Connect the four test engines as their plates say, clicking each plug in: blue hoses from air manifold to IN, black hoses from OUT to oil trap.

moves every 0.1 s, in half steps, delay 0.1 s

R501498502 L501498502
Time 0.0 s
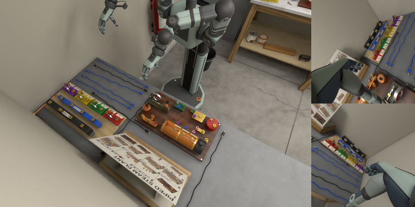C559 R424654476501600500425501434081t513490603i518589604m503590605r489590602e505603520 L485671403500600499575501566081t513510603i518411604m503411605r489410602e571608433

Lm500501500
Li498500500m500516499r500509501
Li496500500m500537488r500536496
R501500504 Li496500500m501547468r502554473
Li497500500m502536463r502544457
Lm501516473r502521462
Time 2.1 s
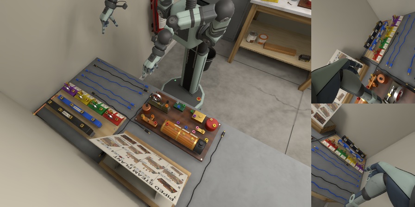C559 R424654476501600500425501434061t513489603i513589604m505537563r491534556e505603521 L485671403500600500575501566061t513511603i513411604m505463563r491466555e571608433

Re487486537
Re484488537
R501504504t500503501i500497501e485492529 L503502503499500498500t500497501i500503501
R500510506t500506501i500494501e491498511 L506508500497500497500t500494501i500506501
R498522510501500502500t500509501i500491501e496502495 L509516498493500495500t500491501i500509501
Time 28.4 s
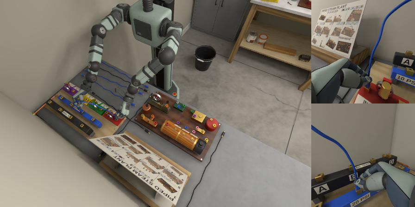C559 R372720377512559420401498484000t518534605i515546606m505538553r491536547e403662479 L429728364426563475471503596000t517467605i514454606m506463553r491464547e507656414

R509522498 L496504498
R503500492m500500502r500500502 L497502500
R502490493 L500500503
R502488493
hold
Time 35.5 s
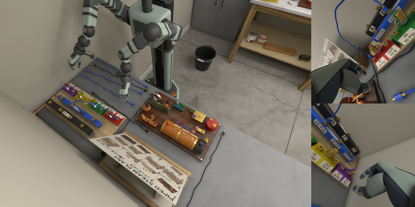C559 R357704445475596509427487433013t512521604i513557605m506537562r491534556e406613507 L444720390516596477534517592014t512480605i513442605m506464562r491466556e490631431

R475574553527488519500 L504528523495514467500
R477574554528488518500 L505530522495514467500
R478572551527490516500 L503530521497514469500
R481570545524490516500 L504532520497512471500
R486568536520490514500 L504538517496510474500
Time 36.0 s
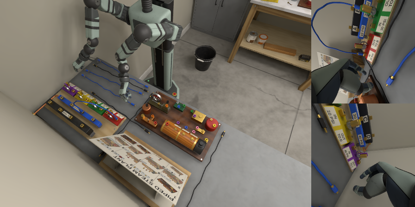C559 R350724460458586529436495423013t512521604i513557605m506537562r491534556e404624496 L445728396541586469550507586014t512480605i513442605m506464562r491466556e477636437

R491560523515492511500 L503540513497508479500
R496548514509496508500 L502538506498506486500
R500536506507498505500 L503532503499504493500
R501522502 L503522503
R503510500501500502500 L501512502
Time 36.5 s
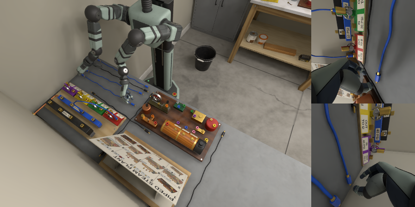C559 R347739466449578537442500419013t512521604i513557605m506537562r491534556e403637487 L446738398553577464556500583014t512480605i513442605m506464562r491466556e468645441

R503504503 L501504502500500500500
R503500503
hold
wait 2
R503498500
R504496499 L504500499
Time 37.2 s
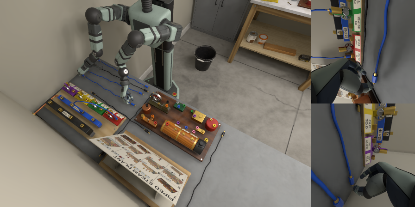C559 R347741466448577537442500419013t512521604i513557605m506537562r491534556e403638486 L446740398553577464557500582014t512480605i513442605m506464562r491466556e467647441

hold
R503498500
hold
hold
R501506502501496502500 L504504502
R501516502501494502500 L504512502500498500500
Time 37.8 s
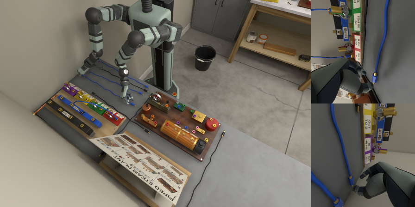C559 R347741466448577537442500419013t512521604i513557605m506537562r491534556e403638486 L446740398553577464557500582014t512480605i513442605m506464562r491466556e467647440

R500524503500496500500 L504520502
R500526503500496500500 L504524502500498500500
R501522502 L504522502
R503514500 L501516502
R504506502 L501506502
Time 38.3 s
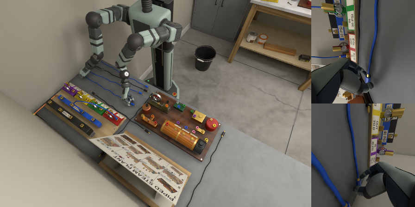C559 R347747466446577536445500417013t512521604i513557605m506537562r491534556e402643484 L447746398554576465555500583014t512480605i513442605m506464562r491466556e466651440

hold
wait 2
Rt501503500i500497500 L503502500t500496500i500504500
Rt501505500i501496500 Lt500495500i500505500
Ri501495500 Lt500495500i500505500
Rt501504500i501495500 Lt501495500i501507500
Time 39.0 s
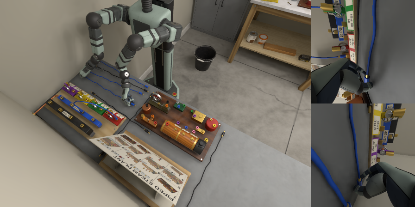C559 R347747466446576536445500417011t512523604i512557605m506537562r491534556e402644484 L446746398554577464556500583011t512477605i512443606m506464562r491466556e466652440

Rt500504500i500494500 Lt500495500i501507500
Ri500494500 L504502502500500500500t500495500i501508500
Rt500504500i501493499 Lt500495500i501510499
Rt500504500i501491499 Lt500498500
Rt500501500i501492499 Lt501491497i502515495m500500499r500500499
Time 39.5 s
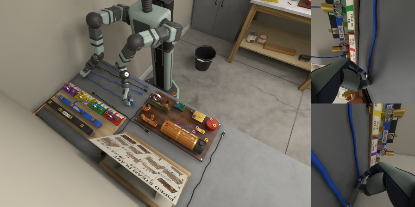C559 R347747466446576535445500416004t512528604i513553606m506537562r491534556e402644484 L446746398553576464556501583003t512471605i513447607m506464562r491466556e466652440

Rt501508497i502488496r500500499 Lt502481492i504523490m500500497r500500497
Rt502518493i504480491m500500497r500500497 L503502503t503474488i506528486
R503496503499502498500t503525489i505474487 L501496504501498502500m500500497
R504488502496504498500 L500488506i505529486m500500497r500500498
R506476500493506498500t504524489m500500497r500500498 L500472503502498506500t503478491i505525489r500500498
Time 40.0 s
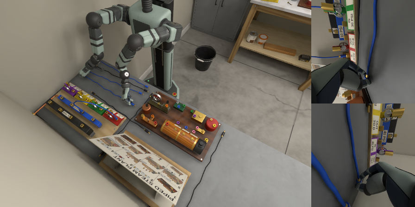C559 R347747466446577535445499417001t512530604i516550606m506537560r491534553e402644484 L446746398553577464555501583001t512470604i513450606m506464559r491466553e466652440

R503460497490508498500t505518493i502482492r500500498 L498462501503498510500t502485494i503518493m500500497r500500498e522470486
R500454497485512497500t505511497i501488496m500500497r500500498 L498456501503496516500t502488496i503515495r500500498
R497456497479516497500m500500497r500500498 L497456500506494519500m500500497r500500498
R492460497475520498500r500500498 L493458498507492523500t502487496r500499498
R487462498470522496500t503512496i501488496m500500498r500501498 L495462497507490526500r500499498
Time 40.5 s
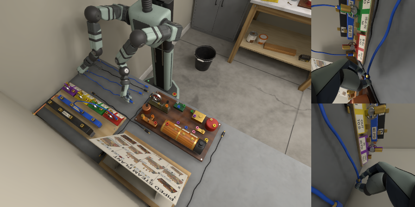C559 R347738465451582531437491423002t512529604i514550606m506537556r491534551e402636488 L445737398546583469552503585002t512471605i514450607m506464555r491466550e472643438

R486466496470522496500 L495468497508490528500m500499499
R486466496470524496500 L496468495508492528500
R486468496470524496500m500501498r500501498 L493466495508492528500t503486495m500499499r500499499
R486468496469522495500 L495466497507490526500
R488468495469522495500 L492466499507490526500
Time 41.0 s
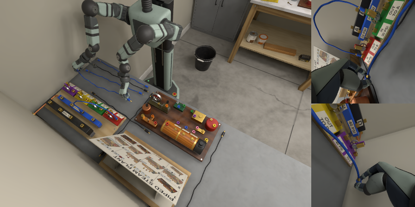C559 R343729463459590517421475443002t514529604i513550606m506537554r491535548e399630493 L442728397526594478543509590002t512471605i515450607m506463553r491465548e483634433

R489466493470524496500 L487464500508492528500
R492466491470524496500 L483462502506492529500
R495466488469522498500 L481458503506492529500
R495466488468522496500 L478456505508490528500
R498466489469524495500 L477456507508490528500
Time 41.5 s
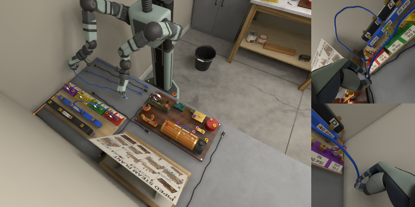C559 R340721460464593499411466470003t514529604i513550606m506538552r491535547e397626498 L437718397502599486533513594002t513471605i515450607m506462553r491464547e493629431

R498466489470524496500 L475458505508492528500
R497466487470524496500 L475456505508492528500
R500466487470522496500 L478456505507490526500
R500466487470522496500 L475454508508490528500e522498495
R501466486470522496500 L474452509508492528500
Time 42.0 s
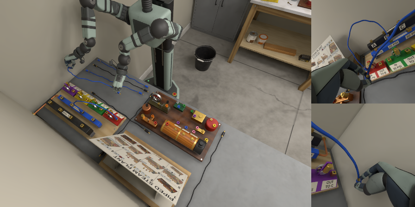C559 R339712455466592480406465501003t514529604i513550606m506538552r491535547e397623501 L430706399478597492521512597002t513471605i515450607m506462553r491464547e500625430

R504466486469524495500t500512496r500501500 L472450508506492529500
R505466485468524496500 L471450509506492529500t504486496i501515495r500499499
R505466485470524496500 L471448509508490528500
R504464483470522496500 L470448508507490526500
R505466485470522496500 L470450508507492526500
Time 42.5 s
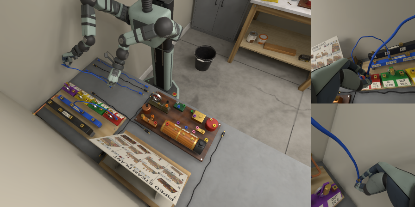C559 R339703450463585463409473531003t513529604i513550606m506538552r491536547e398622502 L421693401454589497510509599002t515471605i514450607m506462553r491464547e505623430

R505470488473520497500 L474454509505494525500
R505474488477518498500 L478460508505494522500t500486495
R505480490483512499500 L485472505505494515500
R503488497490508498500 L493482504502496509500
L495490504
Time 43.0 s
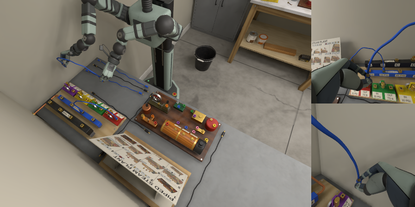C559 R340695446457576451415484551003t513529604i513550606m506538552r491536547e400621502 L414682403437578498503505600002t515471605i514450607m506462553r491464546e506622431

R501498502 L500498503500500503500
L501500502
L503500503500500500500
hold
L501498502 B500501500
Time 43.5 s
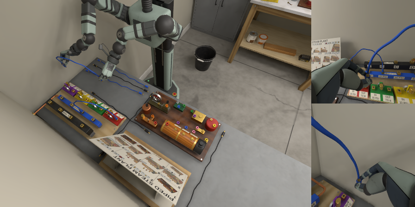C559 R340695446457575451416486552003t513529604i513550606m506538552r491536547e400621502 L413681403436576498502504600002t515471605i514450607m506462553r491464546e506622431

B501507497
B502519492
B503533486
R510496494498500501500 B504545481
Lt500487495 B505554478
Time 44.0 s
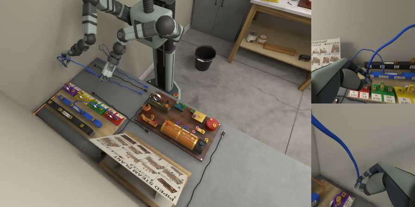C559 R342695445456575451417487554003t513529604i513550606m506538552r491536547e405621499 L414681401436577499504505600002t515471605i514450607m506462553r491464546e510622426

B506558477
B506558476
B506555477
R497500505 B505549479
L500498506 B504538484
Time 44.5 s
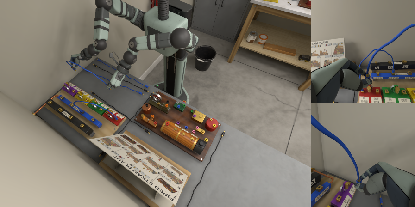C559 R360695436451575455422486561003t513529604i513550606m506538552r491536547e425621486 L428681386436576505513504599002t514471605i514450607m506462553r491464546e523622405

B503526489
B502513495
hold
hold
hold
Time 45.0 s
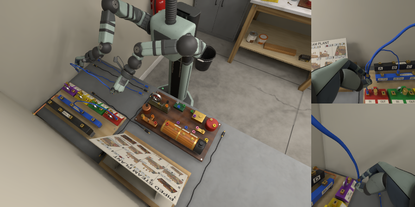C559 R366694433450575457424486564003t512529604i513550606m506538552r491536547e433621480 L432681380436576507516504599002t514471605i514450607m506462553r491464546e528621395

hold
Rt502512496
hold
hold
hold
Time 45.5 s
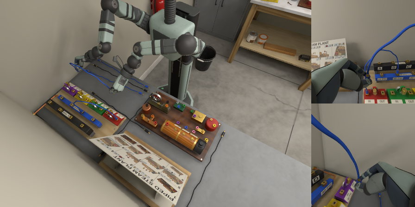C559 R366694433450575457424486564003t513529604i513550606m506538552r491536547e433621480 L432681380436576507516504599002t514471605i514450607m506462553r491464546e528622395

Lt500487495
hold
hold
R505500496 L497488497
R507502489497502500500 L490476495500500503500
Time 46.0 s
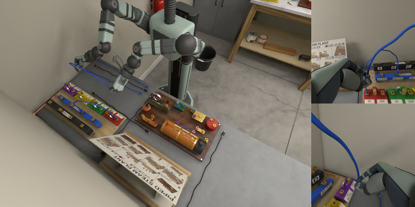C559 R366695433450575457424486564003t513529604i513550606m506538552r491536547e433621480 L432681380436577507516504599002t514471604i514450607m506462553r491464546e528622395

R511506480494504500500 L479458491502498506500
R516508473492506499500 L467446483504496507500
R520512465490508501500 L454444474504498507500
R520514459489510502500 L440450467503498510500
R521516453490510501500 L426466460503496510500
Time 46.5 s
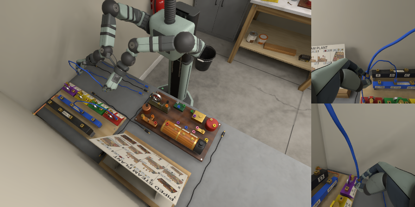C559 R368697427448572455427490568003t513529604i513550606m506538552r491536547e435624475 L424670376432573508514503599002t513471604i514450607m506462553r491464546e526620398

R521516453489508499500 L418484457503496510500t501484495i502518493
R522518455489508499500 L416498454503496510500t502482494i503520492
R520516459490508501500 L420508456502496509500t502479492i504523490
R516518463491506502500 L436524465501498507500t502477490i505524489
R508520469493504501500 L454542474501498507500t502475489i505526487
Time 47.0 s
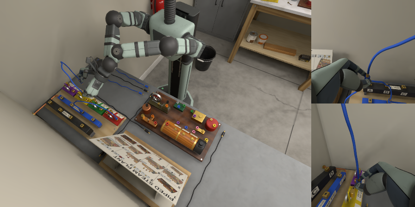C559 R373701414444568452433497574003t513529604i513550606m506538552r491536547e439633464 L402666365426567508511501599002t513471605i513450606m506462553r491464546e507630402

R502524477496504501500 L474562482t503473488i505527486
R498528483497502500500 L489578491501498504500t502480492i504521491
R494530487 L499586498t501487496i502514495m500500499
R492530488498500501500 L503590500i502515495
R494530490498502501500 L503590500
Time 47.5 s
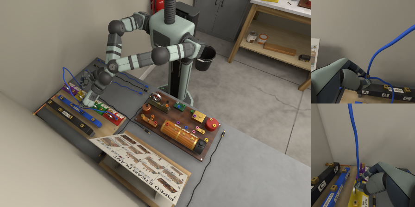C559 R373709407443566451435500576003t513529604i513550606m506538552r491536547e440643458 L394683360424564508510500599002t513471605i513451606m506462553r491464546e500642401

R494530490 L502586499501500502500
R495528491 L501572502
R496524495 L501556502
R500516500 L501536504
R500510503497500500500 L503518503
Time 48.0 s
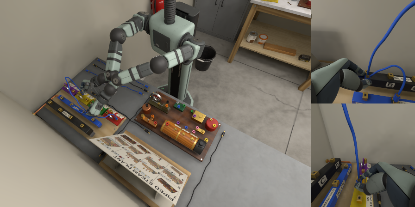C559 R371717404442566452436500577003t513529604i513550606m506538552r491536547e440652455 L394705359423564508510499599003t512472605i513451606m506462552r491464546e498653398

hold
R503500503500500500500 L504500502
hold
R503498503
hold
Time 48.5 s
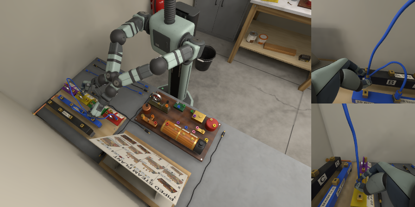C559 R371719404442565451436501577003t513529604i513550606m506538552r491536547e440653454 L394707359423564508510500599003t512472605i513451606m506462552r491464546e497655398

R501502504 L503502503
R500522503503500500500 L501522502497498503500
R498542501 L502544499495498504500
R498544501504500499500 L502544499495500504500
R500530503 L502528499495500504500
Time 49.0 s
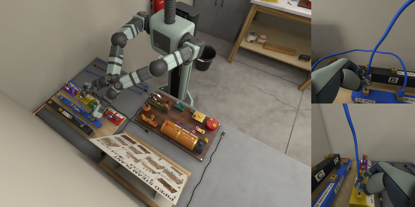C559 R370725404442566452436499577003t513529604i513550606m506538552r491536547e440658453 L394714359422563506509502600003t512472605i513451606m506462552r491464546e497658398

R503514503 L504512502
hold
hold
hold
hold
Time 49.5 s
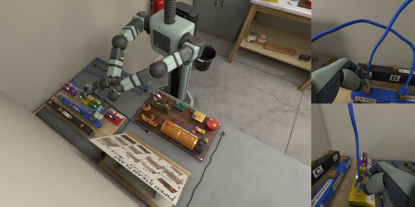C559 R370728404442567453436499577003t513529604i513550606m506538552r491536547e440661453 L394716359421562505509503600003t512472605i513451606m506462552r491464546e497661397

hold
hold
L503498503
R502498506
L504498505
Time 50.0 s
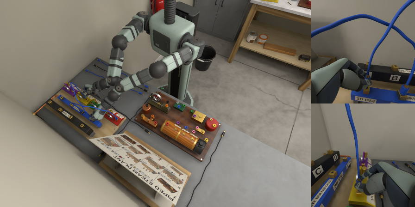C559 R370728404442567453436499577003t513529604i513550606m506538552r491536547e440661453 L394716359422562505509503600003t512472605i513451606m506462552r491464546e497661397

hold
hold
hold
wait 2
R503500503
R503502503t501513495i502489496 L503502500
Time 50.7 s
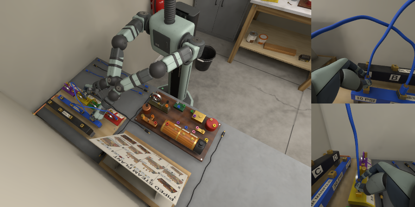C559 R370728404442567453436499577003t513529604i513550606m506538552r491536547e440661453 L394716359422562505509503600003t512472605i513451606m506462552r491464546e497660397

R501508502 L503510500
R501514502 L503514503
L503508503
Lt501484495i503517494
Rt501513495i502484495 L503504500t501482493i504519492m500500501
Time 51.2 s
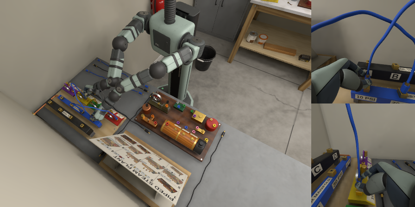C559 R370730404442567453436499577002t513530604i513551606m506538552r491536547e440663452 L394718359421561505509503600003t513472605i513451606m506462552r491464546e496662397

Rt501512496i502486496 Lt501479492i504522490
Rt501515495i503483494 Lt502477491i505524489
Rt501517493i503481492 Lt502474489i505526488
Rt502519492i504478491 Lt502472488i505528486
Rt502522490i505477489
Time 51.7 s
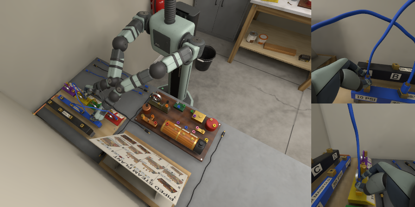C559 R370730404442567453436499577002t513530604i513551606m506538552r491536547e440663452 L394718359421561505509503600002t513472605i513451606m506462553r491464546e496662397

Rt502523490i505476489 Li505528486
Rt502524489i505474488
R503506500i505475488 L501506502
R502512499 L500514500
R502518499 L500520500
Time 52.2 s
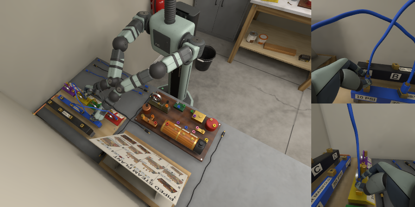C559 R370730404442566453436499577001t513531604i513551606m506538552r491536547e441664452 L394718359421561505509503600002t513471605i514451606m506462553r491464546e496662397

R500520497 L498522501
R502516499 L498518501
R503506500 L501510502
R504500502 L503500503
hold
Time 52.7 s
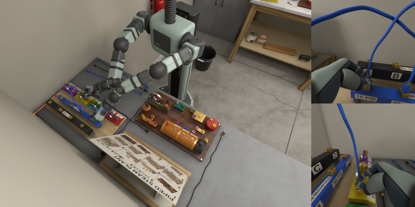C559 R370731404442566453436498577001t514531604i513551606m506538552r491536547e441666452 L394720358421561505509503600002t515471605i514451606m506462553r491464546e496664398

hold
hold
hold
hold
hold
R503500503t501515494i503484494 L501500502t499483494i503518493
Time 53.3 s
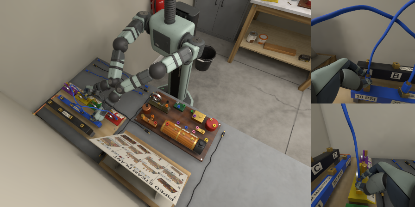C559 R370731404442567453436499577001t513531604i513551606m506538552r491536547e441665452 L394719358421561505509503600002t514471605i514451606m506462553r491464546e496663398

R501496504500500500500t500503499i500497499 L501496502t500497499i501503499
R500488503495500504500t500499500i499500500 L501488502t500501500i499500500
R500480503489500509500i499500500 L501478502i498499500
R501478504t501499500i500500499 L503474503t501500500
R502482506i500500499 L504478505t501500500i500499500
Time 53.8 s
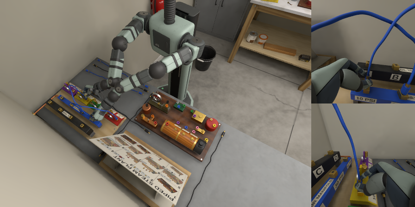C559 R370729403440563450436499577004t513529604i513553606m506538552r491536547e440663453 L394717358422562505509503600005t514474605i514449607m506462553r491464546e496662398

Rt500496500i500504500m500500502r500499502 Lt500503500i499496499m500500501r500501501
Rt500495500i500504500m500500504r500498505 L501498502t499506500i499493499m500501505r500501504
Rm500499507r500498506 Lt499504499i499495499m500501503r500501504
Rm500499504r500499505 Lm500501506r500501504
Rt500501501i500497500m499499506r500499504 Lt499495499i500504499m499500506r500502506
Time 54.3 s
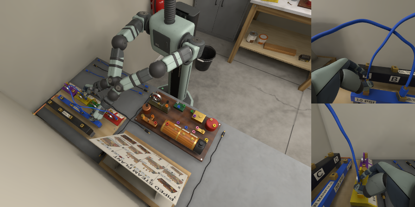C559 R370727404440562450436499577010t513524604i513556605m506537557r491534552e440661453 L393715358422562505509503600012t514478605i513444606m506463557r491465550e496660398

R503498500t499504501i500495500 L503496503t499494500i500506500
R502498499i500495500
Rt499505500i500494500 Lt500496500i500505500m500500501
R501498502t500506500i500494500m500500501 Lt500496500i501506500
Rt501506500i501494500 Lt500496500i501506500
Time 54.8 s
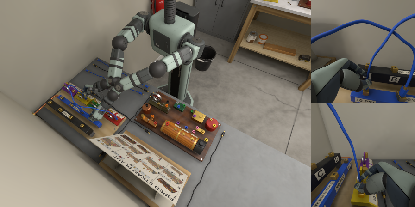C559 R370727403440562450436499577002t512529605i513550606m505536562r491533555e440662453 L393715358422562505509503600002t513471605i513451606m505464562r491467555e496660398

R503500503t500506500i501493500 L503500503t500496500i501506500
R503502503t500504499 L503504503t500499500i500503499
R503506503t501513495i502486495m500500498r500501499 L503508503t500491497i501510496m500500499r500499499
R501512502t502521492i504479491m500500497r500500497 L500514503t501484495i503516494m500500497r500500498
R500516500t502525490i504478490 L500520503t502478491i504520490r500500497
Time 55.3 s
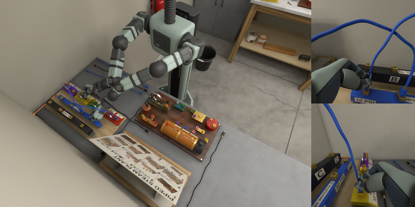C559 R370727403439562450436499577000t513530605i514545606m505536562r491534554e441662452 L394715359421561505509504600000t513471605i514456606m505464562r491466555e496661398

R500522500m501500497r500500498 L500528503i504520491m500500497
R500526500r500500498 L501532502m500500497r500500498
R500526500t501523491m500500497r500500498 L501530502t501479492r500500498
Rr500500498 Lm500500497r500500498
Lr500500498
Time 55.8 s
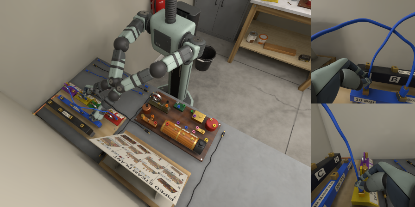C559 R370728403438561450436499577000t514532605i514546606m505536557r491534551e441665452 L393716358420560505509504600000t514469605i514455606m505463557r491466551e496663398

Rm500500497r500501498 Lm500500497r500499498
L500530506
R501524502 L504538507
R501526502m500501498r500501498 L506546510m500499498r500499498
L505548509502502493500
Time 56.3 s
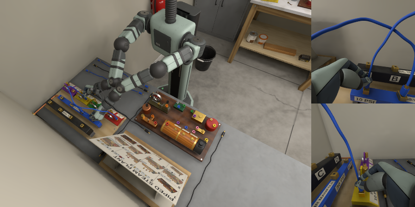C559 R370728403438560450436499577000t514532605i514546606m505536554r491535549e441666452 L394717358420559504509505600000t519468605i514456606m505463554r491465549e496663398

R503526500 L501548510t495487495i503515494m500499499r500499499
L499548511t494492498i502509497m500500502r500500501
R501528502 L498546513
R503534503 L495540510m500501504r500501503
R505540506 L490530506
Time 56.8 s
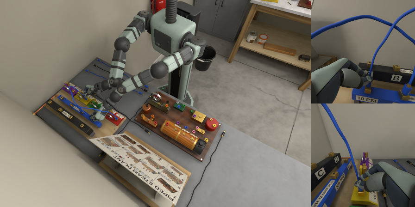C559 R371728403438560450436499577000t515533605i514546606m505537553r491535547e441666452 L395718358419559504508505599000t520468605i516455606m505463555r491465549e496664397

R505542509 L487520503
R505540509 L487514500
L487514500
R506536500 L491514502t495490496i500510496m500500501r500500501
R506528500 L495512504
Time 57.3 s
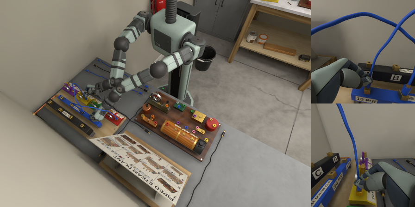C559 R371729404437559450436498577000t518533605i515546606m505537553r491535547e441666452 L394717358421561505509504599000t518470606i515457606m505463557r491465551e495664398

R503520497 L497510505
R500510497 L500510506
R502504499 L502508509
R500502500
R501504502 L501508507
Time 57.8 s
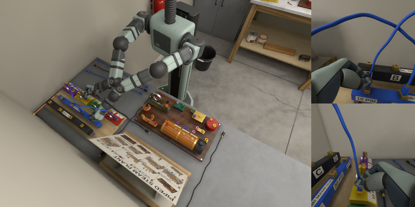C559 R371729404439562450436499577000t516533605i514547606m505537553r491535547e441664452 L394717358421561505509504599000t517469605i514457605m505463558r491465551e496662397

hold
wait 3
R501506502 L502514506
R500508500 L502518509
R499508498 L502524509
R497510497 L502530509
